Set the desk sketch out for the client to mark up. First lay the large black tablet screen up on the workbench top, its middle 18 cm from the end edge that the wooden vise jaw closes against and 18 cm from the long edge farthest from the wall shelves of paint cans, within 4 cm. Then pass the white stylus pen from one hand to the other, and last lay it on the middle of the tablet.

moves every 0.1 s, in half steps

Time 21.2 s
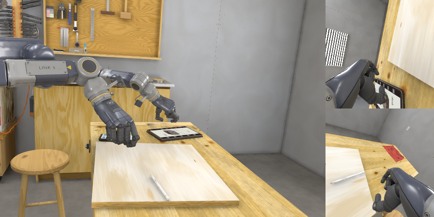C512 R477577453507599507583498444019t516523606i517570606m506544573r490540565l479539559e386528418 L512591583517588545406501533020t516479607i517431607m506456574r490460566l479461559e414545615

R527536529495464494500m500500501r500500501l500500501 L488478459480534502500t501498499i500500501m500500501r500500501
R527534529495466494500t501502500 L488478459480534502500t501498500i500501501m500500501r500500501
R527534529494466497500t500504499i500495498m500500499r500499500l501500500 L488480461480532502500t501490497i502509496m500500497r500500498l500500498e490512504
R527536529494464497500t501512497i502488495m500500497r500500497l501500497 L490480460480532502500t500499500i500499500m500499500r500500499l500500499e496510501
R527536529495464494500t500501500i499501500m500499500r501500500l501500500 L490478460479532501500m500500501r500500501l500500501
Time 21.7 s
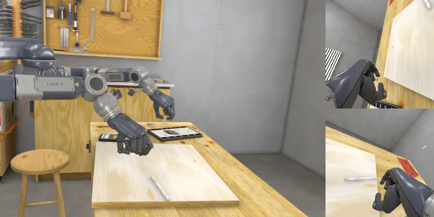C512 R486588461508600504596493475012t517527605i518564606m506544573r490540565l479539559e389536421 L510585571525594521421508560009t517471605i518438605m506456572r490460565l479461558e410548617

R527534529495466494500i499505502m500500501r500500501e514528520 L490478460480532502500r500500501l500500501e499516499
R527534529496466496500l500500501e513528526 L490480460480534502500r500500501e510530490
R529536531496466496500e516536532 L490480460480534502500
R530542532496468496500e519542540 L490482460480534502500
R534550536496472496500e522540556 L491480459480534502500
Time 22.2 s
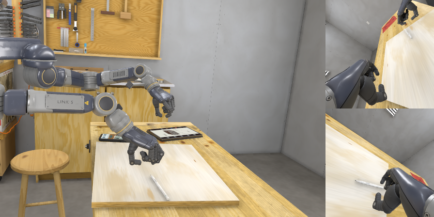C512 R495598469511599503599489507016t517525606i517569608m506544574r490540566l479539559e393545429 L507580559526596494443520579016t517475606i517431607m506457574r490460566l479461560e413555615

R536556535496478496500 L491480459480532502500
R530552532 L490480460480532502500
R521540522 L490480460480534502500
R507520510 L491480459480534502500
L491480459480532502500
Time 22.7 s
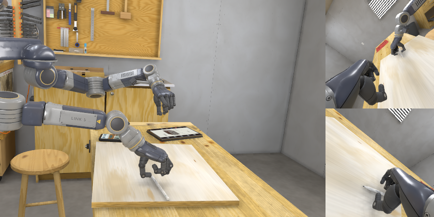C512 R502611477512599502598488517016t517525606i517569608m506544574r490540566l479539559e397553443 L506575547518593469469536588016t517475606i517431607m506457574r490460566l479461560e421561608

L493480457480532502500e541500467
L493480457482532504500
L491480459483532502500
L491482459480532502500
L494482459480532502500
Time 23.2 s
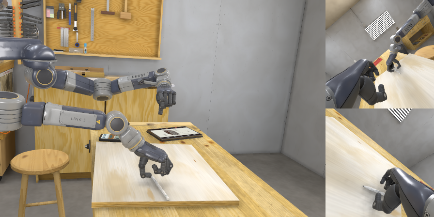C512 R502610476512599502598487517016t517525606i517569608m506544574r490540566l479539559e397553443 L503570535503586449495551586016t517475606i517431607m506457574r490460566l479461560e432561598

L494482459480532502500
L491482459482532501500
L491484462483530502500
L494484467486524502500
L494488476490518501500
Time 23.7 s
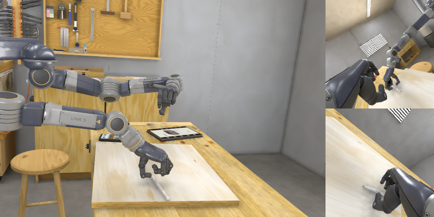C512 R503610476512599502598487517016t517525606i517569608m506544574r490540566l479539559e397553443 L502565524485576437516565574016t517475606i517431607m506457574r490460566l479461560e443558583

L495494489
hold
hold
L496498498
hold
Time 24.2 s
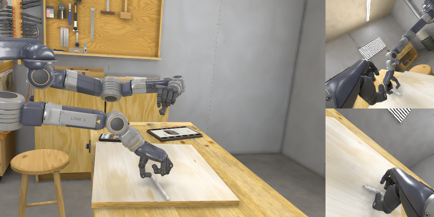C512 R502610476512599502598487517016t517525606i517569608m506544574r490540566l479539559e397553443 L502565523482574436519567572016t517475606i517431607m506457574r490460566l479461560e445557581

hold
R493498498
R490498498 L494498497
hold
hold
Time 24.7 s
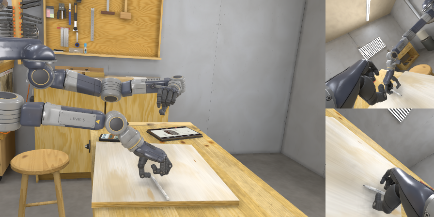C512 R502610476512599502598487517016t517525606i517569608m506544574r490540566l479539559e397553442 L502565522482575436519567572016t517475606i517431607m506457574r490460566l479461560e445557581

hold
R497500500
R497504500
R497508500500498500500
R497508500
